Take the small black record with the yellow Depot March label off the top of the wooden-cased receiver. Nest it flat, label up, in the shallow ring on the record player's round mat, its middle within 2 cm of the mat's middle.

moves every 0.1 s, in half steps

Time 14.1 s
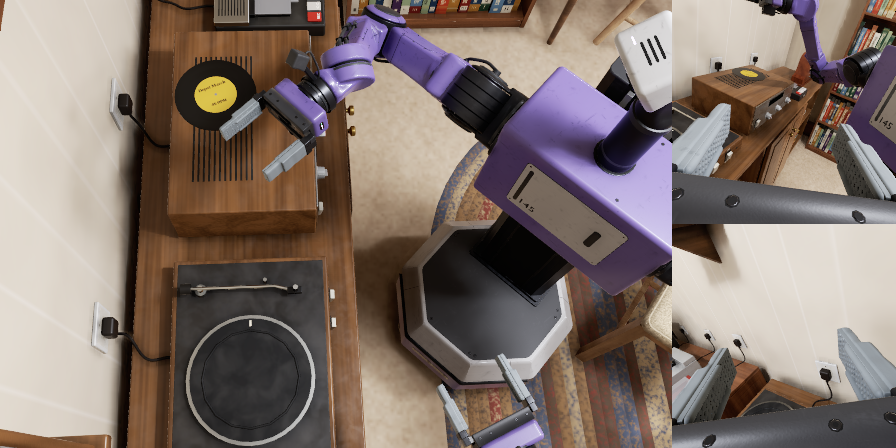C569 R479735362427507432433513573094e543785459 L568763286457507590590492543094e672729255

R504500501500500500460 L504500501
R495496510506500498460
R479492526516500497460
R462494546526498496460 L504502501
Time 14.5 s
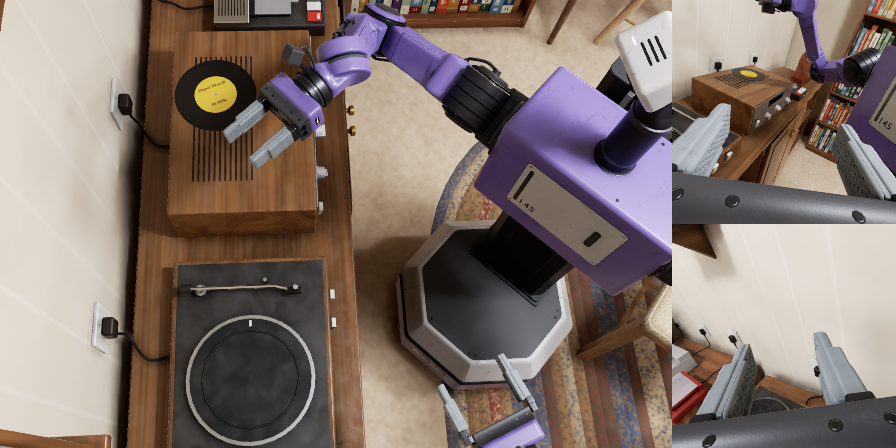C569 R477734365427512432433510574039e543784459 L568763286457507590590492543094e672729255

R450500566536498495468
R445512583542498493500
R445524591544498492500
R452540591546498492500
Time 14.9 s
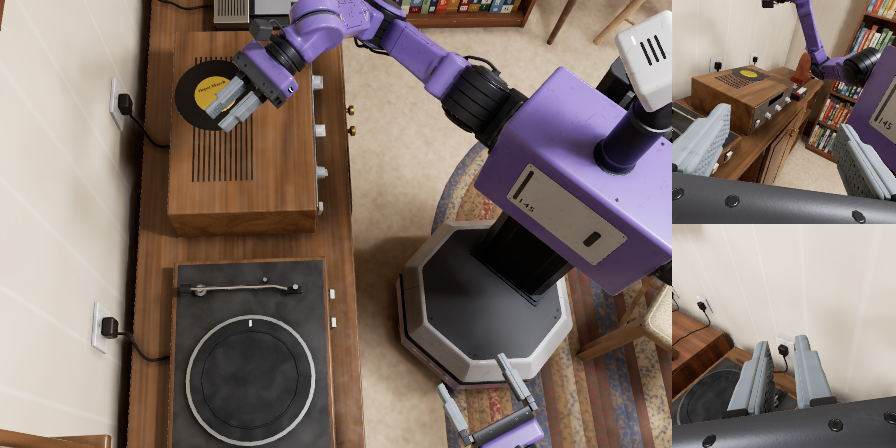C569 R466737379429531437432494573022e542780461 L568763286457507590590492543094e672729255

R458552591546498492500
R466562591546498492500
R470570589546498492500
R476576588546498492500
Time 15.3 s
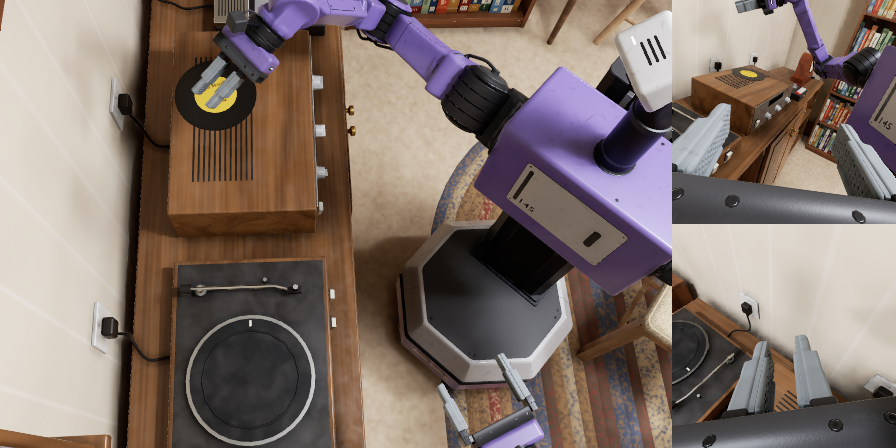C569 R459748395432551447430477568022e545778463 L568763286457507590590492543094e672729255

R479580585546498492500
R483582583546500492500
R486584580546500492500
R488586580546500492500
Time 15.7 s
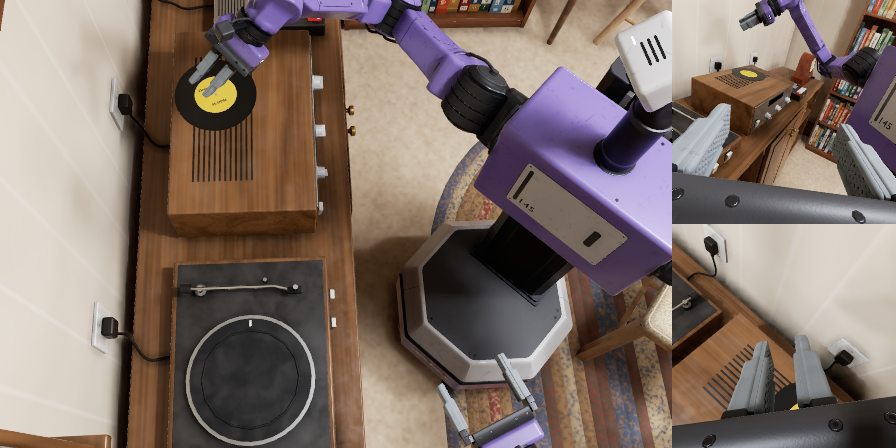C569 R455763410435567463428463559022e549777466 L568763286457507590590492543094e672729255

R491590576546498492500
R493592576548498491500
R494592573546498492500
R495592571546498492500
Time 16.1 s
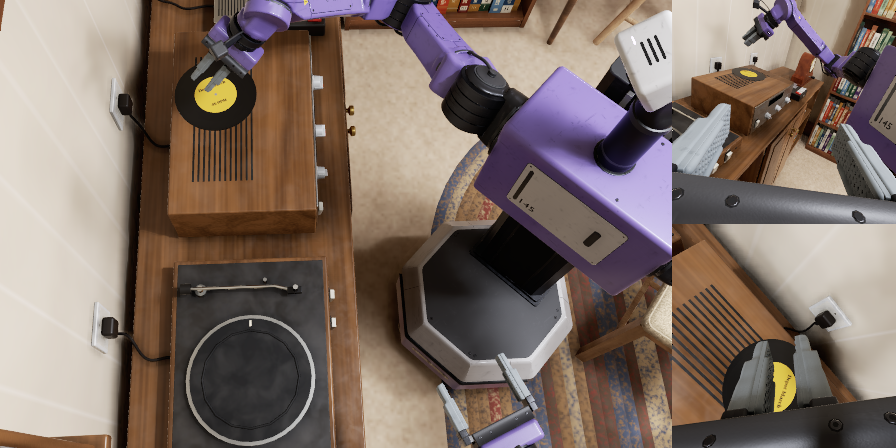C569 R453779424439578483425452546022e554775469 L568763286457507590590492543094e672729255

R499594570546498492500
R501596567546498492500
R501596563546498492500
R503592556540500493500
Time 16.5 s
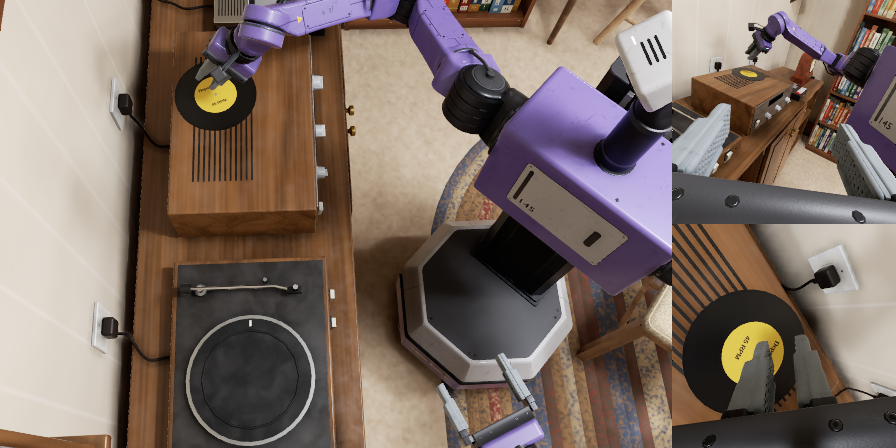C569 R452796435444582505422445530022e558772471 L568763286457507590590492543094e672729255

R503582543534500495500
R505566530522500497500
R505548515
R504530507
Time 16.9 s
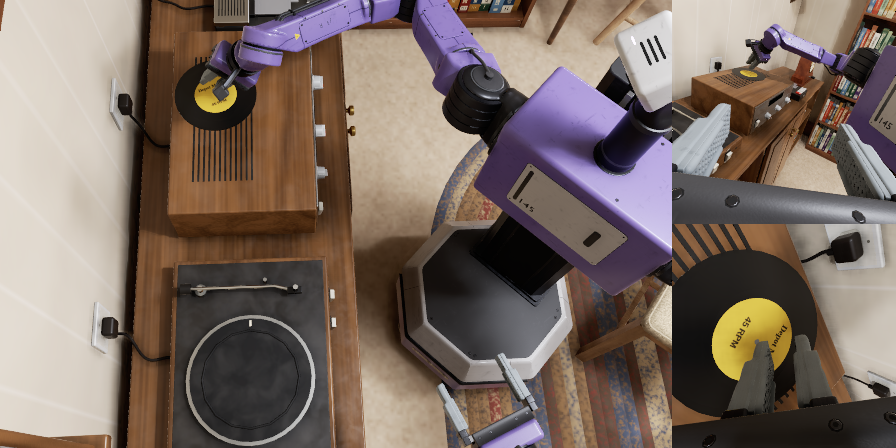C569 R452808441445582516421443523022e559771472 L568763286457507590590492543094e672729255

hold
R504504501
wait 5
R506500500
hold
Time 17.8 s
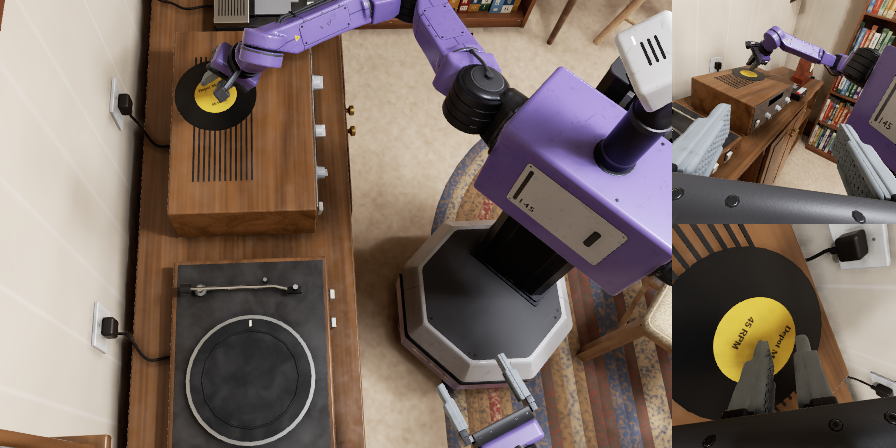C569 R452809441445582515421443523022e560771472 L568763286457507590590492543094e672729255

hold
hold
R506516498 L516498516494500508460
R504530499 L526494536490500514460
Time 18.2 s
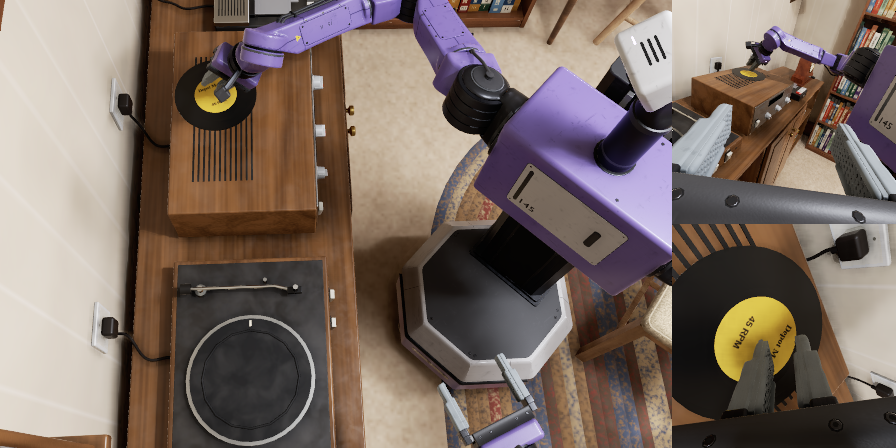C569 R452810441445582515421443523022e560772472 L568763286457507590590493543076e672729255

R504532501 L531498564482498523460
R506522500 L526508582477498526468
R512512492 L510524591474498529500
R519506479 L493536590474500529500
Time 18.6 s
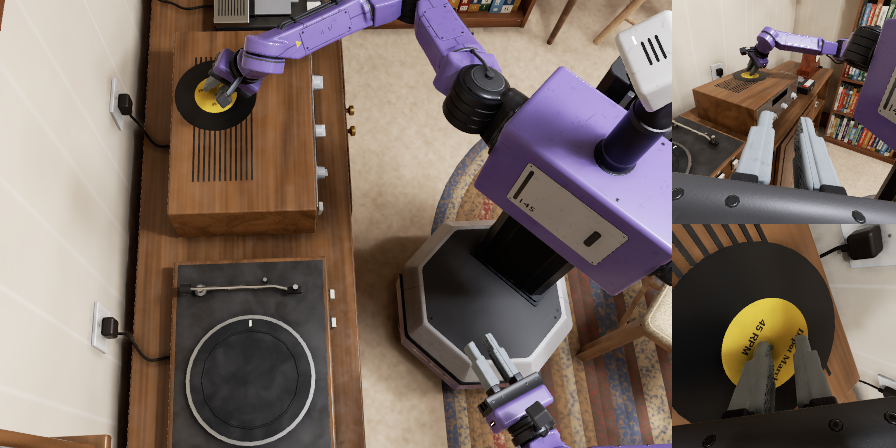C569 R453814441445582515421443523022e560772472 L572763300455512588589512544022e678726257

R532504456 L476546583474500529500
R544504433 L466552578474498529500
R554504420 L461554574474498531500
R559504414 L456558571474498531500
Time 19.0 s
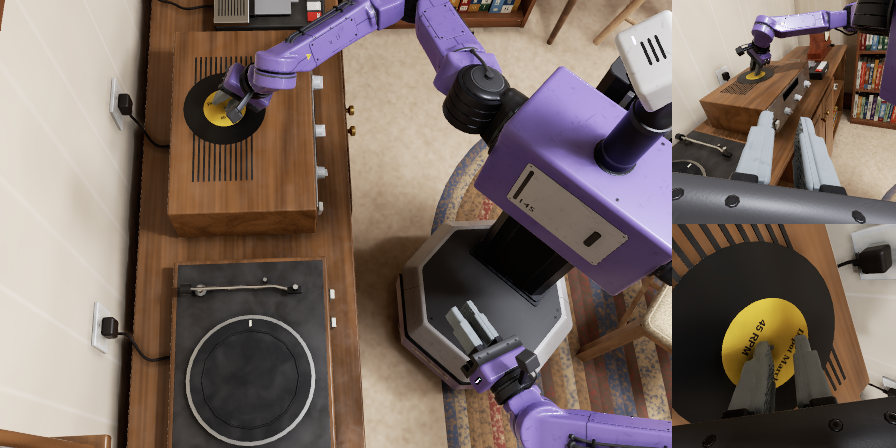C569 R459814431445582516421442523022e561772472 L566772314452517586584535541022e672726256

R560504413 L452558568474498531500
R560504413 L447558565474498531500
R559504414 L445558564474498531500
R559504414 L442560563474496529500
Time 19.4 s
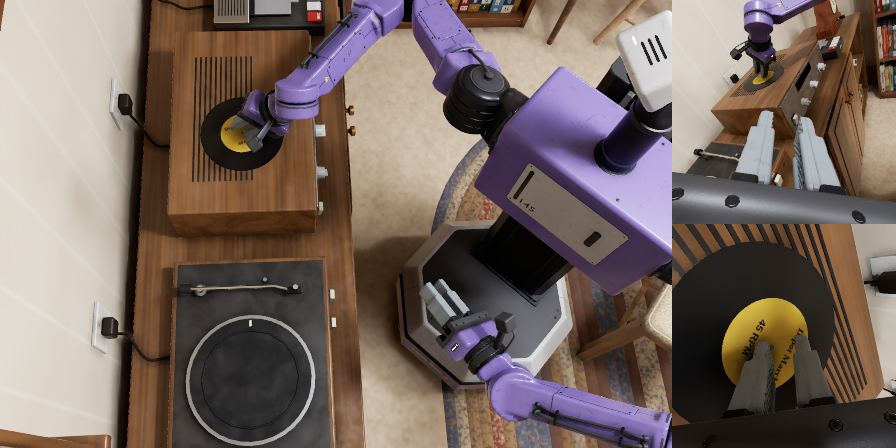C569 R469814416445582516422442523022e557770471 L556782326448520583575557533022e660732255

R560504413 L442560561474496529500
R560504413 L439558559474496531500
R560504413 L439556558474498531500
R559504414 L437556558476498531500
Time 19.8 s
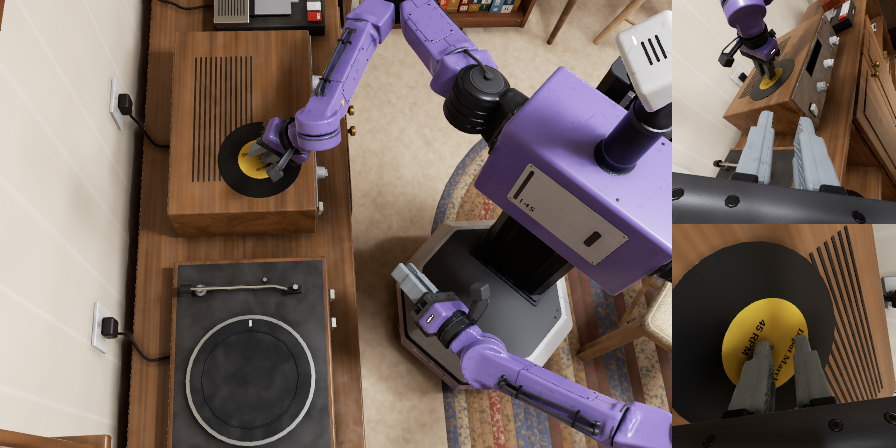C569 R479814401445582515421442523022e549767468 L545792337443523578562575524022e647744256

R560504413 L436556556476498531500
R560504418 L434556557476496531500
R548504432 L434554557474496531500
R533500452 L434554557474496531500
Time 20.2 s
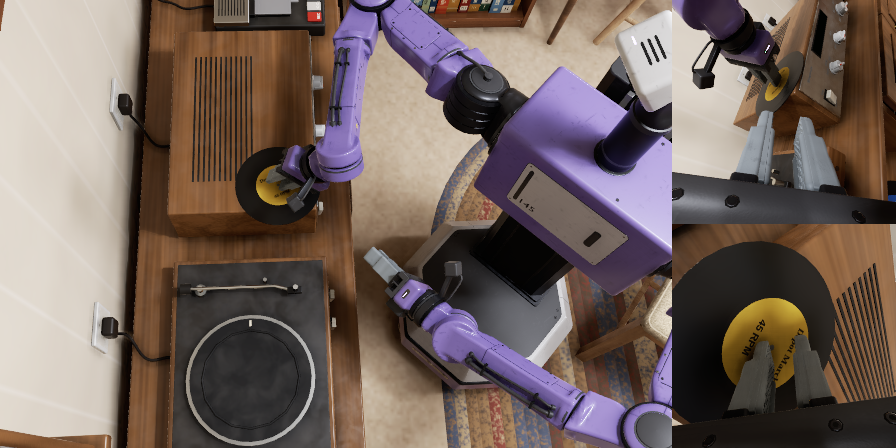C569 R489814387445582515421443523021e537764460 L533801347437524574547588511022e636759260

R516484472 L435552559474498531500
R501460483 L433550559476498531500
R476428478 L433546559476498531500
R454404468 L435544559476496531500
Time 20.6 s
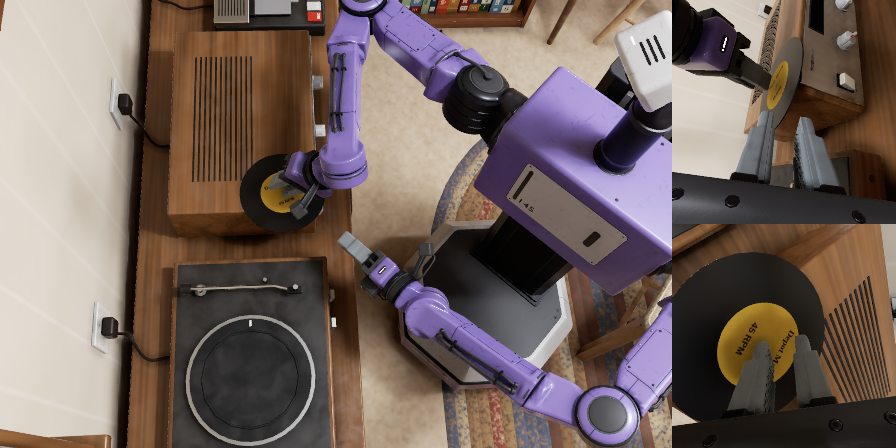C569 R489808383445582515421443523022e533763457 L521810357433523571529596497022e626773269

R436398458 L440538555479496528500
R425400450 L449532550483496520500
R418406448 L457522543489498512500
R420412448 L467516536496498506500
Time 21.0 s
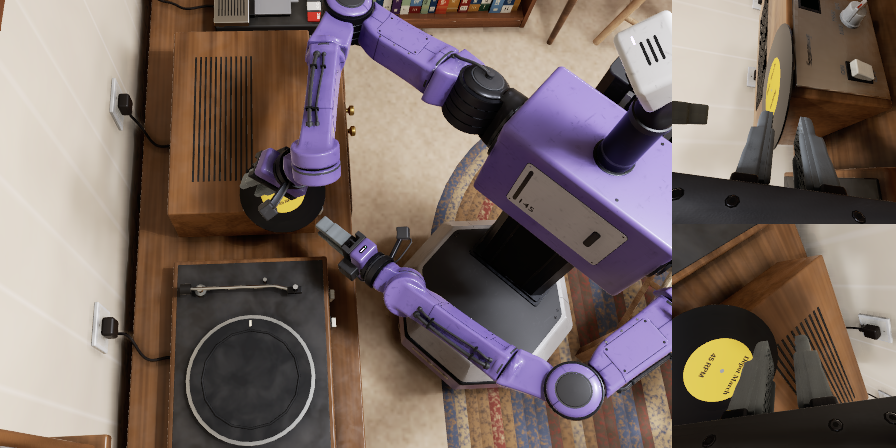C569 R475791374446583515421443523022e524757447 L510816366429521567516598486022e619783281

R431426455 L477510526
R446444463 L487506517
R470468478
hold
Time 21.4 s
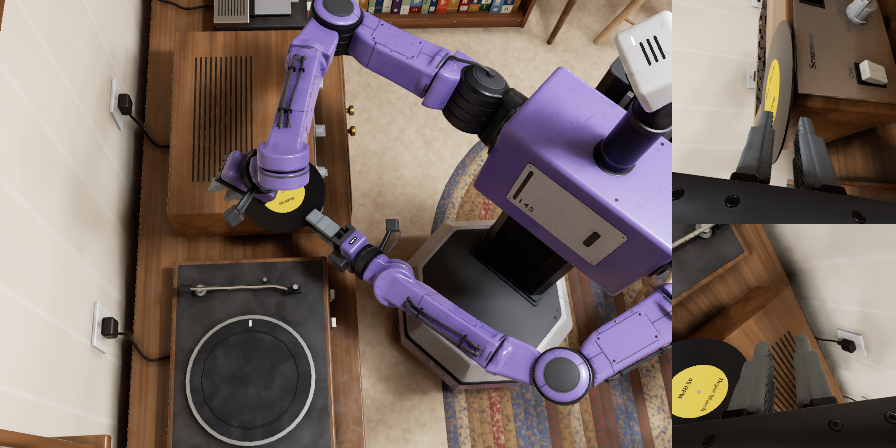C569 R464780367446583516421444523022e519752438 L506817370428521567515598486022e616784286

hold
L507502502
hold
hold
hold
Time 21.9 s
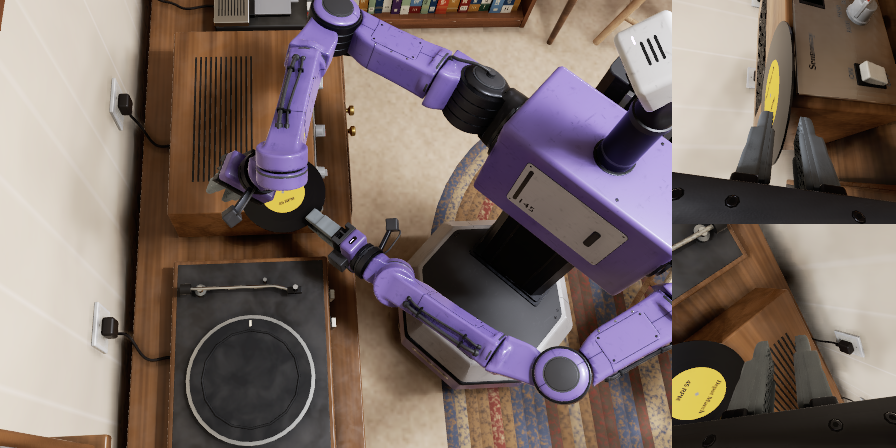C569 R464780367445582515421443523022e518752437 L506817370428521567515598486022e616784286

hold
L509504501
hold
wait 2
L506500500500500500478
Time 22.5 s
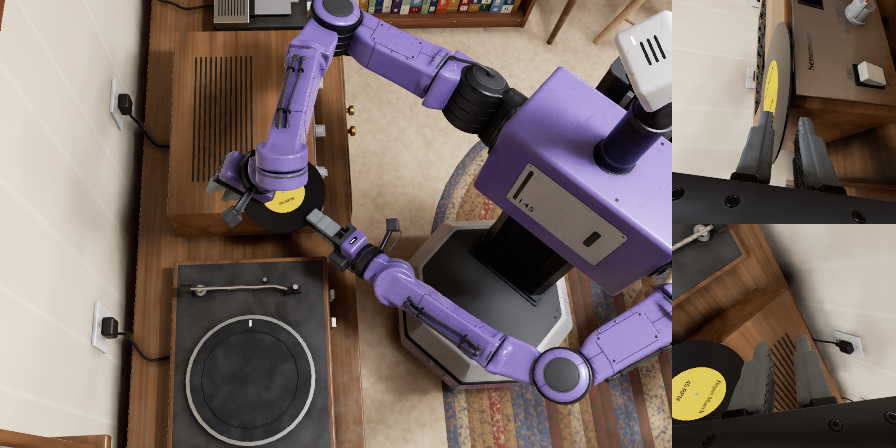C569 R464780367445582515421443523022e518752438 L506817370428521567515598486022e616784286

hold
hold
hold
hold
hold
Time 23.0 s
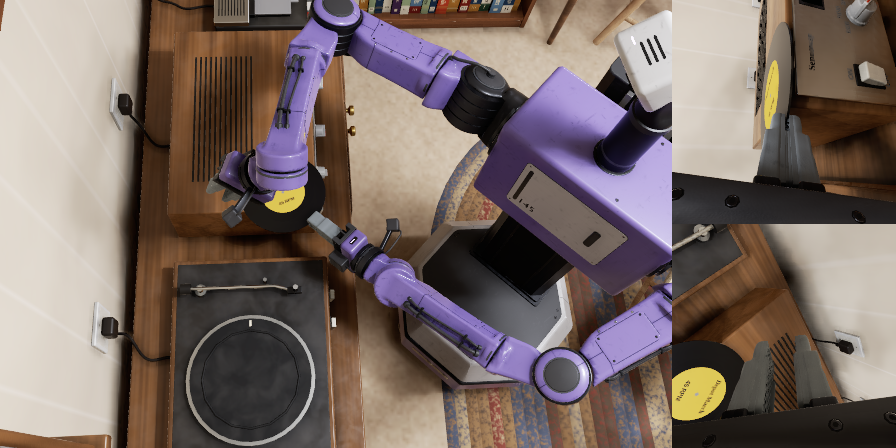C569 R464780367445582515421443523022e518752438 L506817370428520567515598486001e616784286

L506486500
L508464499
L507438496499496498500
L507426483499490498500
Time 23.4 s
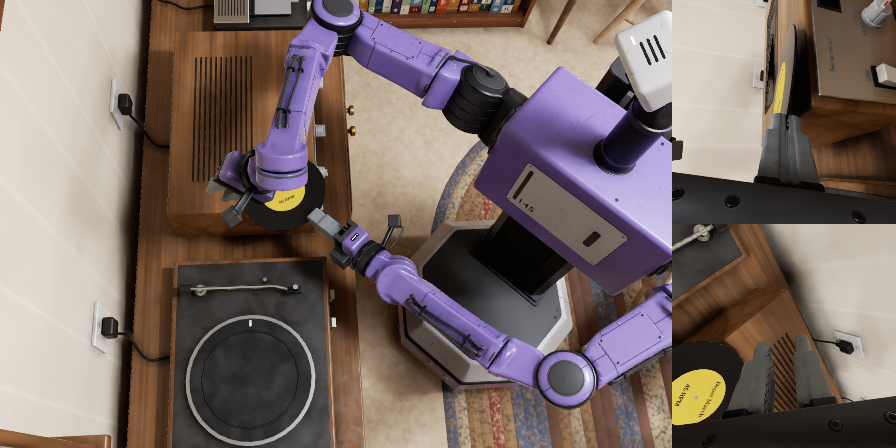C569 R464780367445582515421443523022e518752438 L506810369427521566516598486001e616781284

L504436446499478498500
L500456403499466498500
L497478373499458498500
L493492361499456498500e536532474
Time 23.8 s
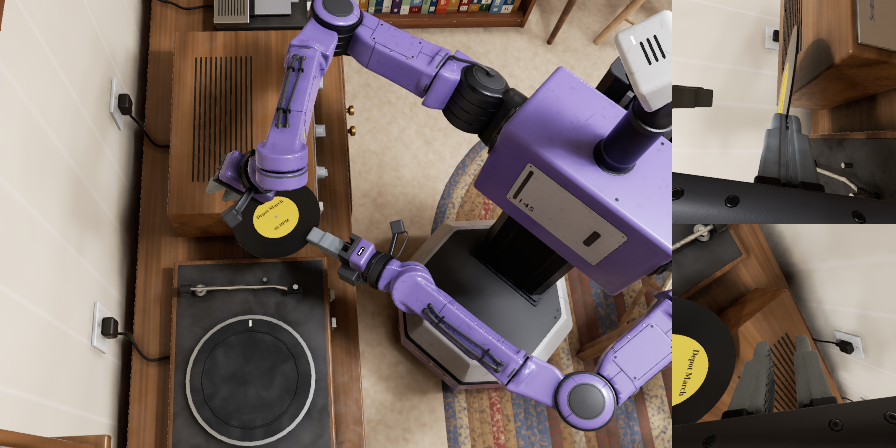C569 R464780367445582515421443523022e518752438 L506802352416522549520597489001e622779276

L491500360499454496500e531534484
L489504361499454496500
L487508361499454496500
L483512363499454498500
